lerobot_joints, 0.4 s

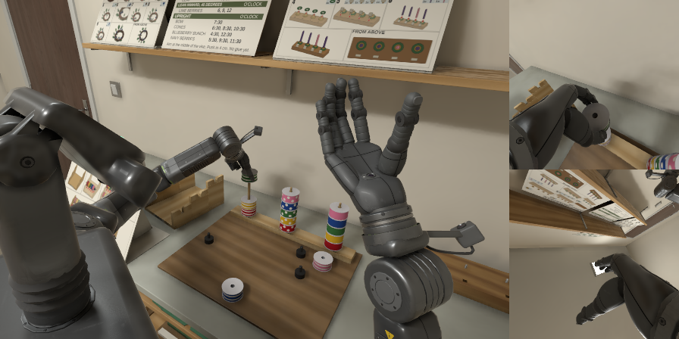R joints 53 14 -12 125 -95 21 -13, 367 -95 620, -7 7 99, 33 94 -5, 96, tips 15 -12 123, 21 106 124, 4 106 125, -13 107 122, -28 104 102. L joints 63 56 -38 84 35 -87 87, 598 499 205, 41 -15 -90, -34 -94 -1, 54, tips 15 -11 124, 23 -79 126, 6 -80 126, -10 -43 56, -22 -42 51. Torso joints 302. Base. Camera 39 -307 692, 53 73 -43, 82 -58 2
{"right_j1.pos": 52.9, "right_j2.pos": 13.6, "right_j3.pos": -12.4, "right_j4.pos": 125.0, "right_j5.pos": -94.7, "right_j6.pos": 21.2, "right_j7.pos": -13.5, "right_grip.pos": 100, "right_thumb_x.pos": 15.0, "right_thumb_y.pos": -12.1, "right_thumb_z.pos": 123.1, "right_index_x.pos": 21.1, "right_index_y.pos": 105.7, "right_index_z.pos": 124.2, "right_middle_x.pos": 4.0, "right_middle_y.pos": 106.4, "right_middle_z.pos": 125.3, "right_ring_x.pos": -12.5, "right_ring_y.pos": 106.7, "right_ring_z.pos": 121.6, "right_little_x.pos": -28.2, "right_little_y.pos": 104.4, "right_little_z.pos": 102.2, "left_j1.pos": 63.4, "left_j2.pos": 56.4, "left_j3.pos": -37.7, "left_j4.pos": 83.8, "left_j5.pos": 34.6, "left_j6.pos": -86.7, "left_j7.pos": 87.3, "left_grip.pos": 56, "left_thumb_x.pos": 14.7, "left_thumb_y.pos": -10.8, "left_thumb_z.pos": 124.3, "left_index_x.pos": 23.4, "left_index_y.pos": -78.6, "left_index_z.pos": 125.6, "left_middle_x.pos": 6.1, "left_middle_y.pos": -80.0, "left_middle_z.pos": 125.9, "left_ring_x.pos": -10.0, "left_ring_y.pos": -42.5, "left_ring_z.pos": 55.9, "left_little_x.pos": -21.7, "left_little_y.pos": -41.5, "left_little_z.pos": 50.9, "t1.pos": 302.0, "forward.pos": 0.0, "left.pos": 0.0, "turn_left.pos": 0.0}

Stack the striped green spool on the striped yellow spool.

{"right_j1.pos": 52.9, "right_j2.pos": 13.6, "right_j3.pos": -12.4, "right_j4.pos": 125.0, "right_j5.pos": -94.8, "right_j6.pos": 21.2, "right_j7.pos": -13.5, "right_grip.pos": 100, "right_thumb_x.pos": 14.9, "right_thumb_y.pos": -12.0, "right_thumb_z.pos": 123.1, "right_index_x.pos": 21.1, "right_index_y.pos": 105.6, "right_index_z.pos": 124.2, "right_middle_x.pos": 3.9, "right_middle_y.pos": 106.3, "right_middle_z.pos": 125.3, "right_ring_x.pos": -12.6, "right_ring_y.pos": 106.7, "right_ring_z.pos": 121.6, "right_little_x.pos": -28.2, "right_little_y.pos": 104.3, "right_little_z.pos": 102.2, "left_j1.pos": 60.0, "left_j2.pos": 56.8, "left_j3.pos": -37.6, "left_j4.pos": 84.4, "left_j5.pos": 33.9, "left_j6.pos": -84.2, "left_j7.pos": 89.0, "left_grip.pos": 40, "left_thumb_x.pos": 14.9, "left_thumb_y.pos": -23.7, "left_thumb_z.pos": 123.3, "left_index_x.pos": 22.8, "left_index_y.pos": -74.4, "left_index_z.pos": 125.3, "left_middle_x.pos": 6.2, "left_middle_y.pos": -72.0, "left_middle_z.pos": 124.5, "left_ring_x.pos": -10.5, "left_ring_y.pos": -42.0, "left_ring_z.pos": 56.3, "left_little_x.pos": -21.2, "left_little_y.pos": -41.0, "left_little_z.pos": 51.5, "t1.pos": 302.0, "forward.pos": 0.0, "left.pos": 0.0, "turn_left.pos": 0.0}
